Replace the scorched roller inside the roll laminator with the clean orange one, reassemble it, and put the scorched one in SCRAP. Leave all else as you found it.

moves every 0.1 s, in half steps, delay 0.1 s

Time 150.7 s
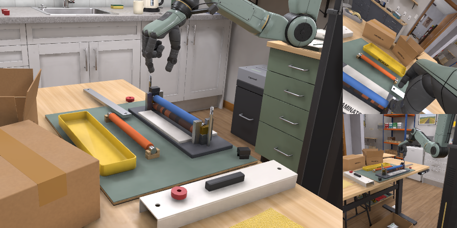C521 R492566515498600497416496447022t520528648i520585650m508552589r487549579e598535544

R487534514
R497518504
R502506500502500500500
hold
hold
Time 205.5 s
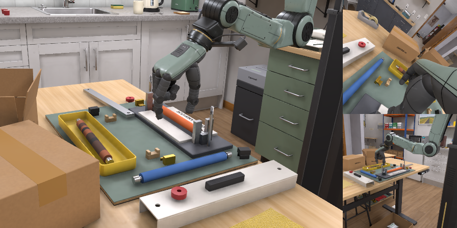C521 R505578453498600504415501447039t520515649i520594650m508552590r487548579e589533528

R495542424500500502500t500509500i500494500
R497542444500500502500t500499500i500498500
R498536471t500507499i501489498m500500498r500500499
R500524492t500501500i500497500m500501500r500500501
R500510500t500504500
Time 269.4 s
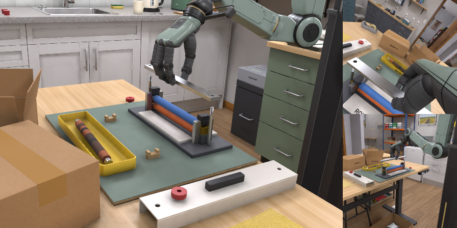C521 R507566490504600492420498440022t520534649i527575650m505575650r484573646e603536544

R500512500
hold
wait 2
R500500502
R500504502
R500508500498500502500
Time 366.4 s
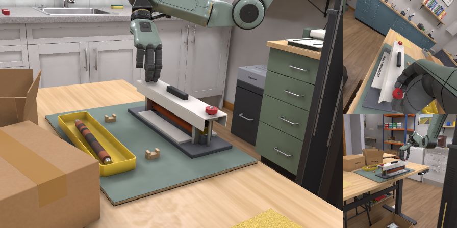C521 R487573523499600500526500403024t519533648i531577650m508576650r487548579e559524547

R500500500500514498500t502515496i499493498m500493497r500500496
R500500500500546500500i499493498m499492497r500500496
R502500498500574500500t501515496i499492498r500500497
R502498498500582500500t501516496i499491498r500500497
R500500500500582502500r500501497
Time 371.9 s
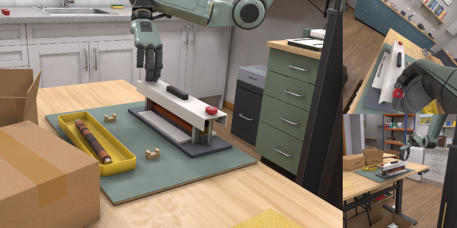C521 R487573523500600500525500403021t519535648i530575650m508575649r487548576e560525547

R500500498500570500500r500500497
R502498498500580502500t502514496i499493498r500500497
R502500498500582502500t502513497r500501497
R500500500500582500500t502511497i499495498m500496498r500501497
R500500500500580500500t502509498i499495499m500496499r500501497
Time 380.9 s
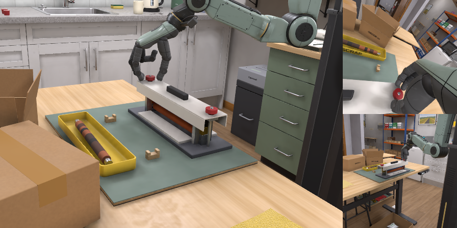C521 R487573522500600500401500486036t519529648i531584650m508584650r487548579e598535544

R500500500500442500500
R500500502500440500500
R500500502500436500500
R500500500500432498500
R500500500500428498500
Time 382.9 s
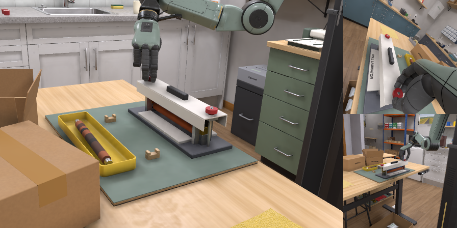C521 R487573523500600500480500402020t518535648i531575649m508575649r486548573e574531547

R500500498500582502500t503516496i499493498m500495498r500501497
R500500498500578502500t503513496i499494498m500497498r500501497
R500500498500572500500t503511497i499495499m500498499
R500500498502570500500t503510498i499496499r500501498
R500500498502566502500t503511497i499494498m500497499r500502499
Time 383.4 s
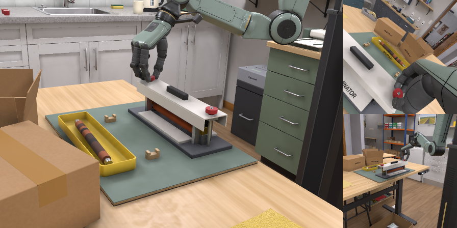C521 R487573523501600499420500441021t519535648i531575650m508575648r486550568e593535544

R500498498502562502500t503513497
R500498500500560500500t503514497i499493498m500495499
R500500500500560500500t503515496i499492498m500494499
R500500498502560500500
R500500498502560500500t503513496m500495498
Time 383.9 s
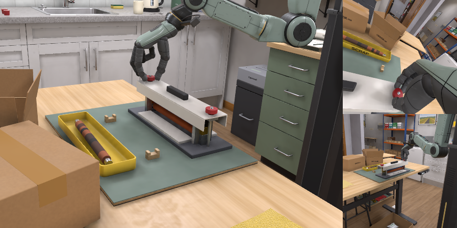C521 R487573523500600499400500495020t519535648i531575650m508575649r486552567e599535543

R500500498502560500500t503511497i498493498m500496498
R500500498502562500500t503508498i499495499m500498499
R500500500500566500500
R500500500500572500500t502509498i499494498m500497499
R500500498500576498500
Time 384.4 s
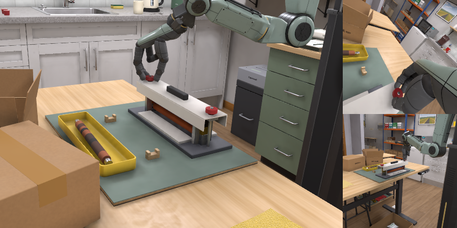C521 R487573523499600499419500559021t520535648i531576650m508575649r486552567e592535539

R500500498500580498500
R500500500502582498500t502510498i499493498
R500498500502584498500t502511498m500496499
R500498500500562498500t501505499i499497500m500498500
R500500500500526498500t500500499i500501500m500501500
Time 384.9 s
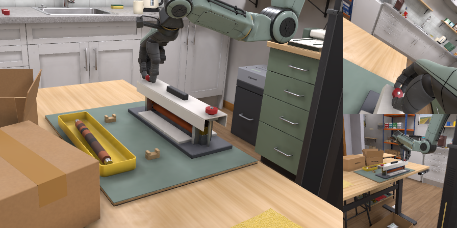C521 R487573522499600500478500597021t519535649i531576650m508575649r486552567e575530530

R502500500500484498500t500499500
R502500500500444498500i500501500m500501500
R502500500500422500500t500499500i500501500m500501500
R500500500500418502500t500498500i500501500m500502500
R500498500500420502500t500495500i500505500m500507500r500499501
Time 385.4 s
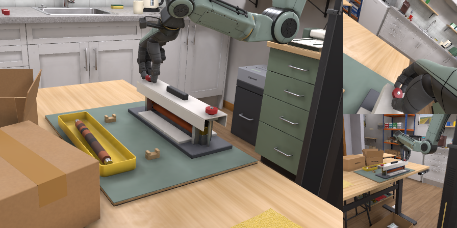C521 R487573523501600500440500580025t519533649i531578650m508577649r486552567e587534536

R500500500500424502500i500506500m500508500r500498506
R500500500500428502500m500506500r500497508
R500500500500434502500m500502501r500497508
R500500500498438500500r500499506
R500500500498440500500r500500504
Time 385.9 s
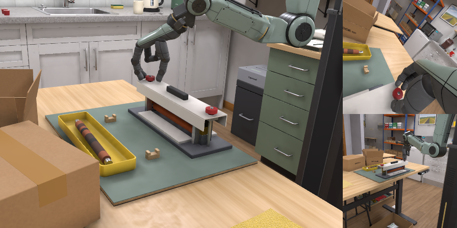C521 R487573522501600500402501518036t519529649i531584650m508585650r486548577e598535542

R500498502500440502500
R500500502500440502500
R500500500498442500500
R500500500498442500500
R500500502500440500500
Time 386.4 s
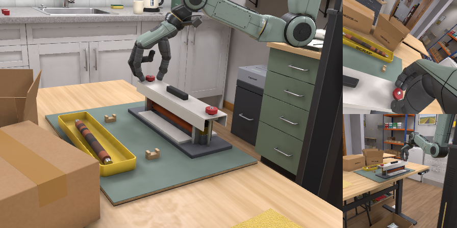C521 R487573522500600500406500467036t519529649i531584650m508584650r486549579e596535544

R500500502500438500500
R498500500500434500500
R500500500500428498500
R500500500500424498500
R500500500500422500500t501503500i500496500m500496500
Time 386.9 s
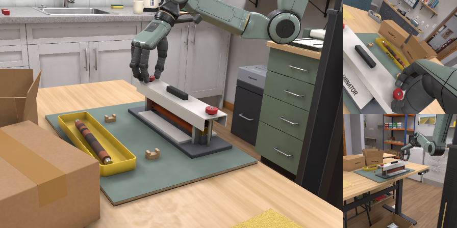C521 R487573522499600500451500413036t519529649i531584650m508584650r486549579e582533546

R500500502500420498500t501505500i500495500m500494500
R500500502500418498500i500495500m500494500
R500500500500416498500t500504500i500495500m500495500
R500500498500436498500t500501500i500499500m500499500
R498498498500470498500t500504499i499499499m500498499
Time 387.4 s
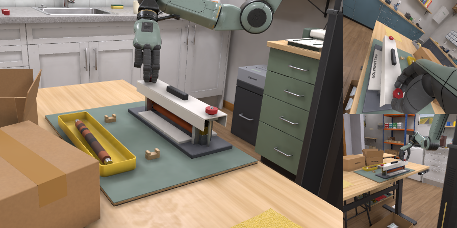C521 R487573523499600499522500402025t520533649i531577650m508577650r486549579e561525547

R500500500t500511497i499496498m500496497r500500497
R502500500t501517495i499493498m500493497r500500496
Rt501517495i499493498m500494497
R500500498500520498500t502517495i499493498m500493498r500500497
R502500498502554498500i499492498r500500497
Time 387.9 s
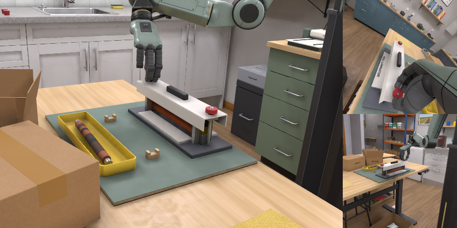C521 R486573523500600500523500403021t519535648i530576649m508575648r486549575e561525547

R502498498502576500500r500500497
R502500498500582502500r500501497
R502500498500582502500i499493498r500501497
R502500498500582500500
R500500498500580500500t504517495r500501497
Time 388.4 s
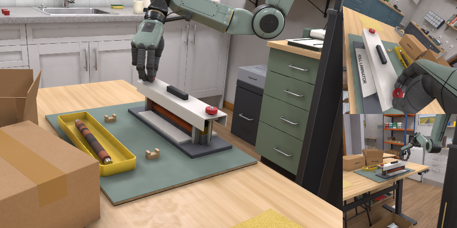C521 R487573523500600500454500411020t519535648i531575649m508575649r486550570e582533546

R502498498500574502500
R502498498502570502500
R500500498502566500500r500501499
R500498498500562500500
R500498498500562502500
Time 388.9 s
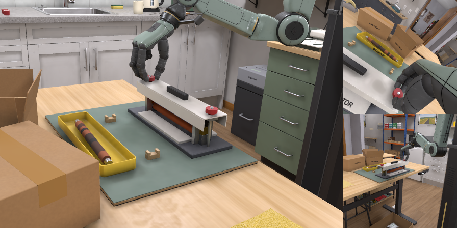C521 R487573523501600500409501459020t519536648i531576649m508575649r486551568e596535544

R500500498502560502500
R500498498502560500500
R500498500500560500500
R500498500500562500500
R500498498502564500500
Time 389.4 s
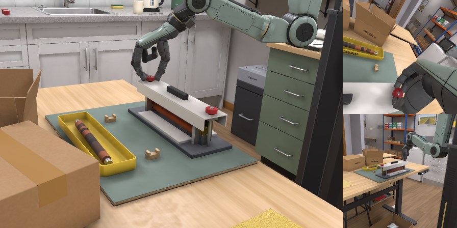C521 R487573523500600499401500516020t520536648i531576649m508575649r486551568e598535542

R500498498502566500500
R500498500500568500500
R500498500500574498500
R500498500500580498500
R500500500500582498500
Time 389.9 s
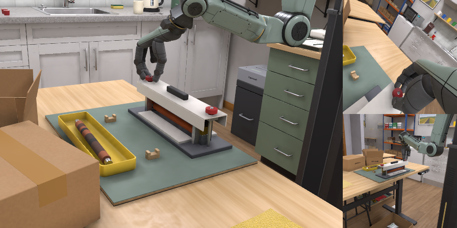C521 R487573523500600499433500574020t520536648i531576649m508575649r486551568e586533536

R500498500500582498500
R500498500502568498500t502509498i499495499m500496499
R500498502502534498500t500501500i500499500m500499500
R500498502500492498500t500499500i500501500m500501500
R500500502498452498500
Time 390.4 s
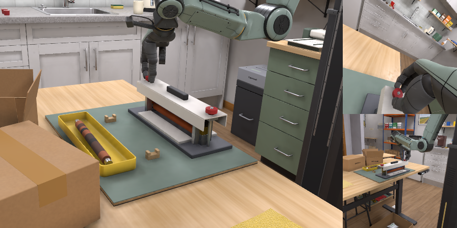C521 R487573523500600501479499598022t519534648i531576649m508575649r486551568e575530530

R502500500498428500500t501500500i500502500m500501500
R502500500500420502500m500502500
R500500500500420502500t500496500i500504500m500505500
R498500500500424502500t500495500i500505500m500509500r500498505
R500500500500428502500t499494500m500507500r500497508
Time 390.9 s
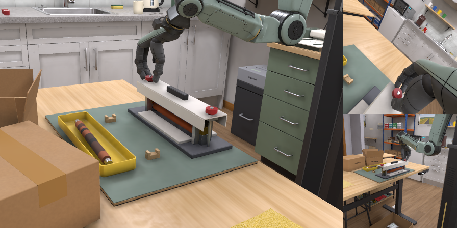C521 R487573523501600500422500563029t520531648i531580649m508579649r486551568e592535539

R502500500500432502500t500498500i500503500m500503500r500497508
R500498500498436502500r500499507
R500498500498440500500
R500500500500440500500
R500500500500440502500t500501500r500500501
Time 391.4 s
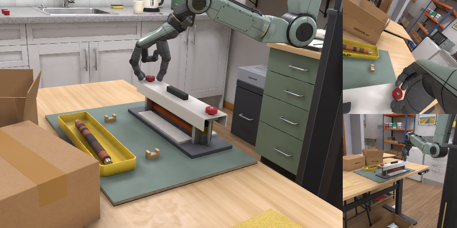C521 R487573523501600500400501506037t520528648i531584649m508584649r486548579e599535543

R500500500498442502500t500504500i500497500m500496500r500500501
R500500500498442500500
R500500502500440500500t500504500i500497500m500496500
R498500502500438500500t500503500i500497500m500496500
R500500500500438500500t500503501i500497501m500496501
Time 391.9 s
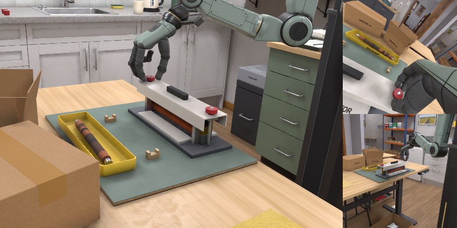C521 R487573523500600500413500450028t520533648i531581649m508580649r486548580e593535544

R500500500500456500500t500503500i500497500
Rt500501500i499500500m499500500
R500500500t500508498i499498499m500497498r500500498
Rt500513496i499495498m500494497r500500496
Rt501515495i499494498m500493497
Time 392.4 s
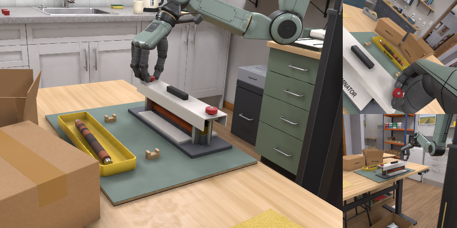C521 R487573523500600500429500430022t520536648i530577649m508577649r486548578e589534545

Rt501515496r500500496
R498498500500510500500t501515495i499495499m499493497r500500497
R498498500500536500500t500516495i500494498m499492497r500500497
R498498500500558500500r500501497
R500498500500564500500i499495499m500491497r500501497
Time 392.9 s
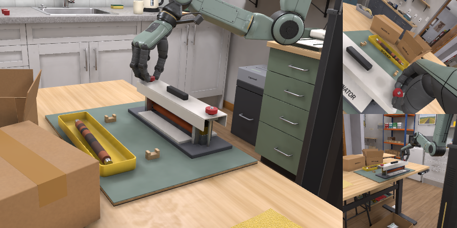C521 R487573523501600500414501449020t519537648i531575648m508577649r486549572e594535544

R500498500500562502500
R498498502500558502500t504516496i499495499r500501497
R498498502500558500500t504511498i500498500m500493498
R500498500502560500500r500501498
R500500500502560500500t504513496i499497499r500502499
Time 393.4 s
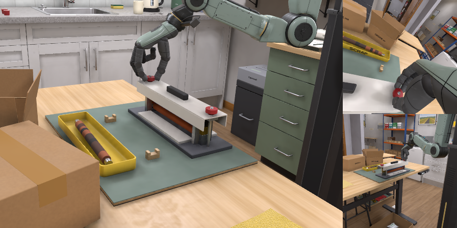C521 R487573523500600500400500498021t518536648i531575649m508577649r486550569e599535543

R500500500500562500500t504514496m499493497r500502499
R500500500500564500500t505510497i499497499m499495498
R498500500500568498500t505511497m500494498
R498500502500572498500t506513497i499495499m500494498
R500500502500572498500t506515496m500493497
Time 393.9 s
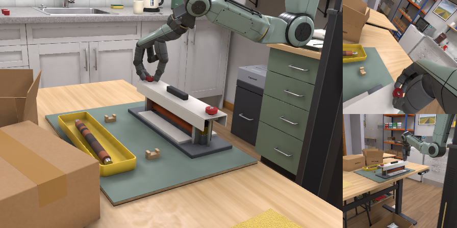C521 R487573522500600499418500557020t518537648i531575649m508576649r486552567e591534539

R500500502500574498500
R500500502500574498500t506514496
R500500502500556498500t507513496m500494498
Rt508512497i498496499m500495499
R502498502500506498500t510512497
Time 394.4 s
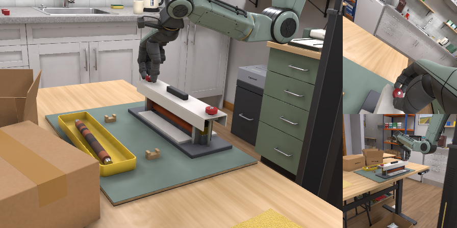C521 R487573522499600500463500593020t516536648i531575649m508575649r486552567e579531532

hold
Rt508511498i499496499m500497499
Rt503505499i500498499m500499499
Rt499500500i501500500m500501500
Ri500501500
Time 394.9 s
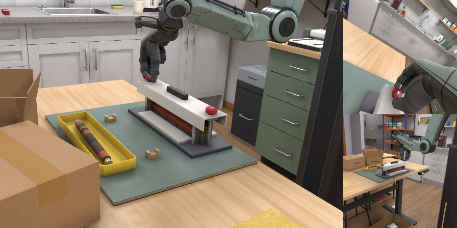C521 R487573523499600500464499593021t518535648i531576650m508574649r486552567e579531532

Rt500499500m500501500
Ri499501500m500501500
R500502500t501499500i500502500m500502500
R500502500t502495500i500505500m500506500r500499501
Rt503492500i500506500m500508500r500498505
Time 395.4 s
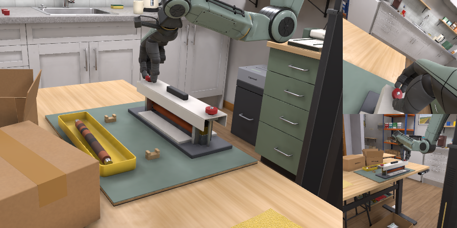C521 R487573523500600500464500593027t517532648i531579650m508578649r486552568e579531532

R500488500500498500500t502494500i500505500r500497508
R502468498500496500500t501498500r500497508
R511460486500484500500r500499506
R521462467500468500500r500500504
R529470455500452500500
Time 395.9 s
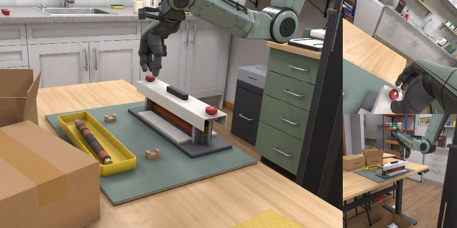C521 R489565519500600500452500588038t519527648i531584650m508584649r486549578e581532532

R532478451500442500500
R529486455500438500500r500500501
R527492456498438500500
R526494460498438500500
R524496462500438500500
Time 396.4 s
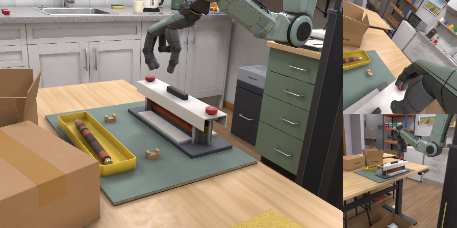C521 R497561507500600500411500547038t519527648i531584650m508584649r486549580e595535538

R524496464500436500500
R523496466498436500500
R521498467498438500500
R518500469498438500500
R520500469498438500500
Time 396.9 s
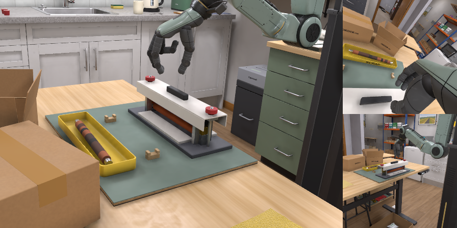C521 R503560497499600501401500487038t519527648i531584650m508584649r486549580e603536543

R521500467498438498500
R520500469498438498500
R518500469498436500500
R518500469498436500500
R520500469498438498500
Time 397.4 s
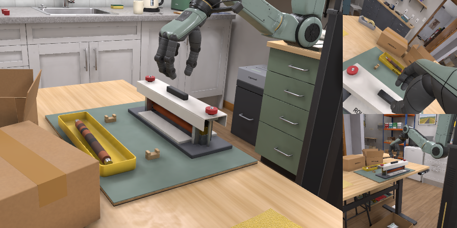C521 R509560488499600501426500433038t519527648i531584650m508584649r486549580e602536543

R521500467498438498500
R519502467498438498500
R519502465498436498500
R521502465500436498500
R523502466500438498500
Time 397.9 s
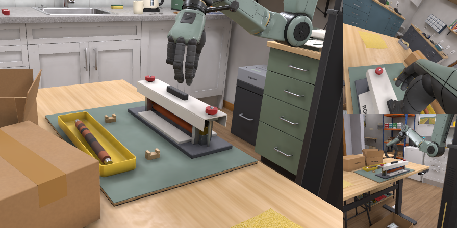C521 R515560479499600500478500402038t519527648i531584650m508584649r486549580e591534539

R524502462498438498500
R524502460498438498500
R527504456500436498500
R530506453500438498500
R533508447500442498500
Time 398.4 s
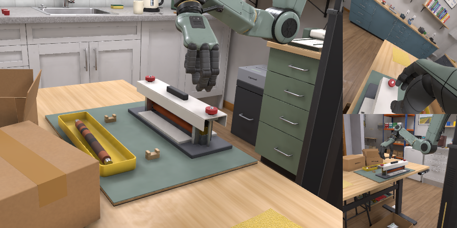C521 R523562465499600500543500410038t519527648i531584650m508584649r486549580e579531531

R530512451500452498500
R524514460500466498500
R517510477500482498500
R506504491
R500502500498500500500
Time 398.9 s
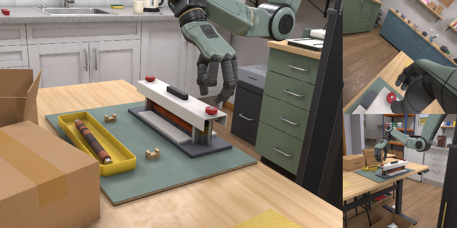C521 R528564458500600501562501421038t519527648i531584650m508584649r486549580e574528524

R500500502
hold
hold
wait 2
R498502502
hold
